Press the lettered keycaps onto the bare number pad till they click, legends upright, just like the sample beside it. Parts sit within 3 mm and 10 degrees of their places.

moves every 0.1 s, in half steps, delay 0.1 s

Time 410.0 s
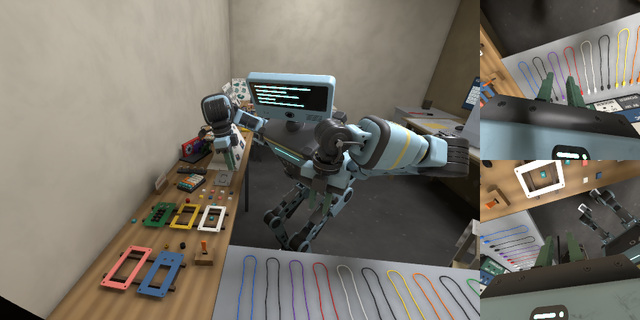C528 R489598425522598497516500599026e479567501 L550600367500600500579500439026e624563372

hold
hold
hold
R498502500
R486518499
R470538498500500498500
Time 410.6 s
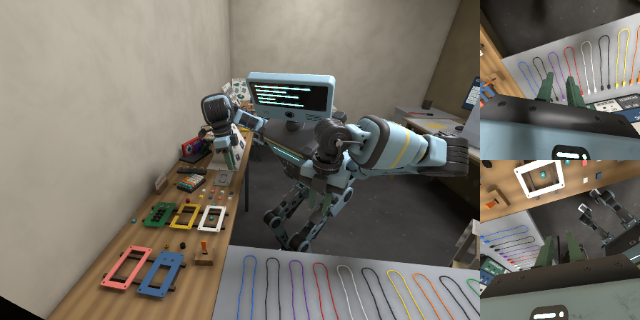C528 R488599425522598496516500599026e479567501 L550600368500600500579500439026e624563372

R456570497
R446598495500500498500
R444612495500500498500
R446612495500500498500
R448612495498500498500
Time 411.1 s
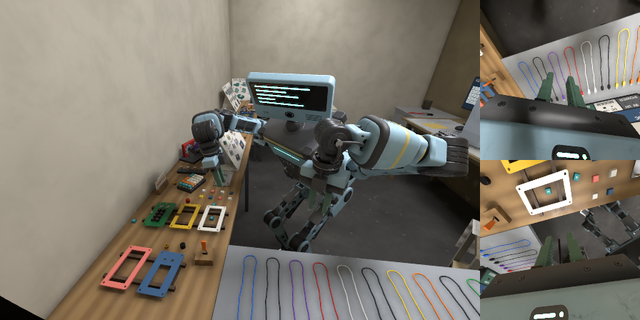C528 R476620424523597497516500599026e472579502 L550600367500600500579500439026e624563372

R452610495498500498500
R460594496
R472574498500500500500
R482550499500500500500
R492532498
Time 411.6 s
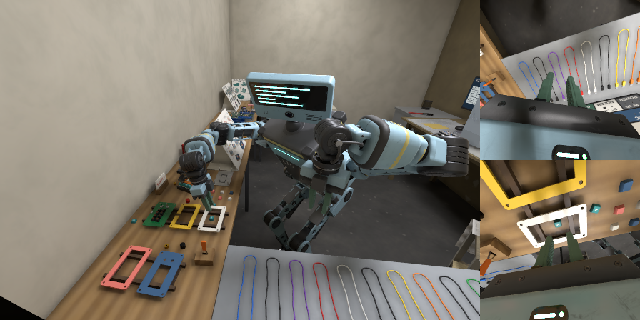C528 R464647423525597496516500599026e469595500 L550600367500600500579500439026e624563372

R498516498
R498508500
hold
hold
hold
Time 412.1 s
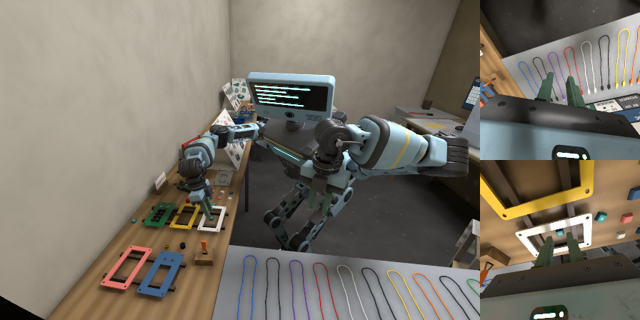C528 R463652423525597496516500599026e469597500 L550600367500600500579500439026e624563372

hold
hold
R502498500
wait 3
R508518498500498500500
R516536497
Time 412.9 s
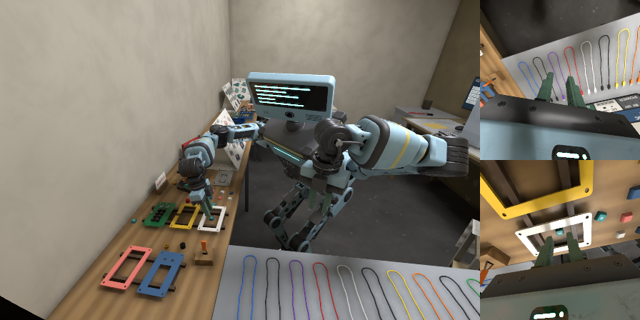C528 R463652423525597496516500599026e469597500 L550600367500600500579500439026e624563372

R514540497500498498500
R508530498
R504518498
R502508500
hold
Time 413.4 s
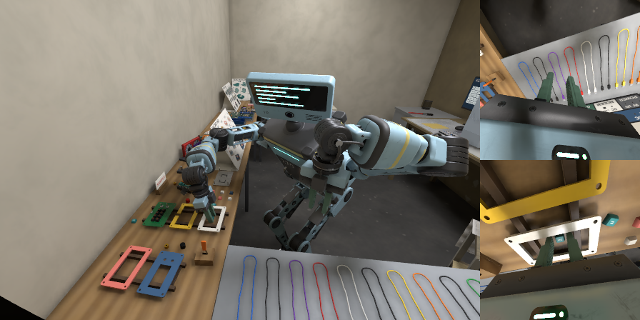C528 R466659422526596496515500599026e469601499 L550600368500600500579500439026e624563372

hold
R500504500500500500474
hold
hold
hold
